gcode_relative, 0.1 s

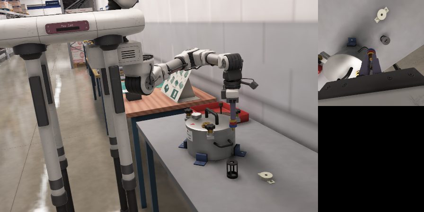R 573 -187 232, 0 0 -100, -51 -86 0, 8. Base. Camera -26 -1242 660, 25 92 -29, 95 -29 -9

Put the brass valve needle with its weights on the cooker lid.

G91 G1 X-8.2 Y18.5 Z9.7 A0.0 B0.0 C0.0 S0.0
